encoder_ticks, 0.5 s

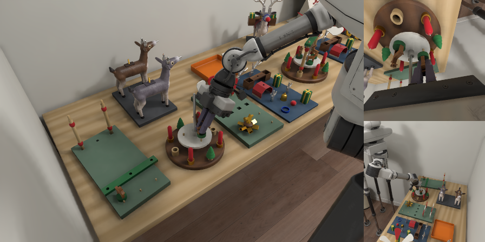R joints 53 109 -112 128 -61 39 128, 580 143 115, -13 49 -86, -96 -26 0, 8. Torso joints 672. Base. Camera 43 370 679, 71 -22 -67, -33 -94 -4
2649,3289,779,3509,1358,2491,3508,8,672,0,0,2048

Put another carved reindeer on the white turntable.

2631,3284,751,3505,1336,2477,3514,0,672,0,0,2048
